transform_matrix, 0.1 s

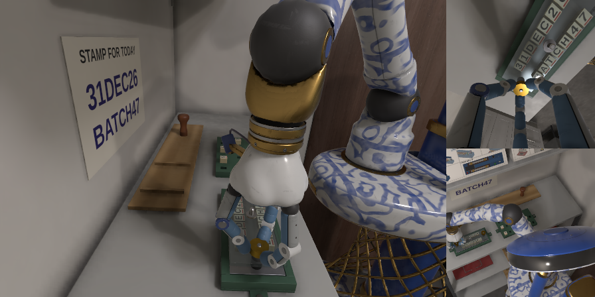R 429 359 55, 0 0 -100, -100 -2 0, 20, tips 0 -17 145, 16 9 145, -16 8 145. Base. Camera 492 611 307, -3 -91 -40, -100 0 5
matrix: 0.015 -1.000 0.005 0.429 -1.000 -0.015 0.003 0.359 -0.003 -0.005 -1.000 0.055; gripper: 0.020; thumb: 0.000 -0.017 0.145; index: 0.016 0.009 0.145; middle: -0.016 0.008 0.145
base: 0.000 0.000 0.000

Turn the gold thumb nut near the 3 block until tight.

matrix: -0.462 -0.887 0.005 0.429 -0.887 0.462 0.004 0.359 -0.006 -0.002 -1.000 0.056; gripper: 0.005; thumb: 0.000 -0.004 0.138; index: -0.006 -0.003 0.132; middle: 0.005 -0.002 0.133
